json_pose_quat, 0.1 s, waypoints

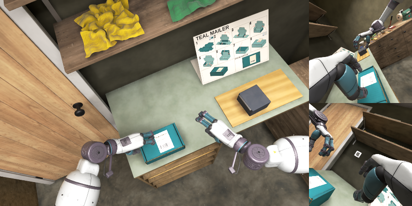R 643 -31 200, 67 31 -68, 61 29 74, 59, tips 21 18 153, 30 98 154, 5 98 154. L 643 260 189, 4 -27 -96, -19 94 -27, 59, tips 21 -18 153, 30 -98 155, 6 -98 154. Base. Camera 335 148 1200, 44 0 -90, -29 -95 -15
{"right": {"position": [0.643, -0.031, 0.200], "rotation": [0.215, 0.492, 0.772, 0.340], "gripper": 0.059, "thumb": [0.021, 0.018, 0.153], "index": [0.030, 0.098, 0.154], "middle": [0.005, 0.098, 0.154]}, "left": {"position": [0.643, 0.260, 0.189], "rotation": [0.007, -0.099, 0.985, -0.138], "gripper": 0.059, "thumb": [0.021, -0.018, 0.153], "index": [0.030, -0.098, 0.155], "middle": [0.006, -0.098, 0.154]}, "base": [0.000, 0.000, 0.000]}

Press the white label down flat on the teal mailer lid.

{"right": {"rotation": [0.212, 0.493, 0.770, 0.345]}, "left": {"position": [0.645, 0.343, 0.203], "rotation": [0.006, -0.092, 0.986, -0.138], "gripper": 0.060, "index": [0.030, -0.099, 0.155]}}
